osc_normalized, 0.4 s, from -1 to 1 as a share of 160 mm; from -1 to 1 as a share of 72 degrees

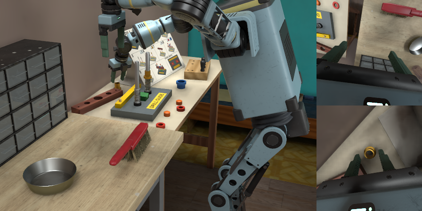R 691 -152 60, 27 -16 -95, -51 -86 0, 48. L 408 438 404, 0 0 -100, 0 100 0, 110. Base. Camera -208 1657 786, 32 -86 -40, -94 -35 0

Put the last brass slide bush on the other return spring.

[0.029, -0.012, -0.183, 0.000, 0.000, 0.000, 0.12, 0.000, 0.000, 0.000, 0.000, 0.000, 0.000, -1.00, 0.000, 0.000, 0.000]
